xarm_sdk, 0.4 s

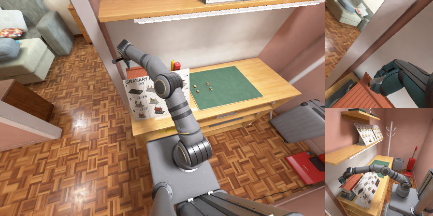R 686 201 245, 10 0 -99, 99 9 10, 12, tips 12 26 104, 18 51 105, 3 49 106. Base. Head -15 58. Camera 7 142 716, 51 -14 -85, -26 -97 0
arm.set_servo_cartesian([686.0, 201.1, 245.0, 174.0, 0.7, 95.2])
arm.set_gripper_position(125)
arm.move_thumb(12.3, 25.8, 104.4)
arm.move_index(17.6, 51.2, 105.1)
arm.move_middle(3.2, 49.4, 105.8)
base.move(0.0, 0.0, 0.0)
head.move(-15.0, 57.9)

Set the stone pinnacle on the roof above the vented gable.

arm.set_servo_cartesian([685.8, 201.1, 235.0, 174.1, 0.6, 95.1])
arm.set_gripper_position(0)
arm.move_thumb(13.4, 33.2, 103.2)
arm.move_index(16.9, 46.0, 103.7)
arm.move_middle(3.4, 48.0, 105.0)
base.move(0.0, 0.3, 0.0)
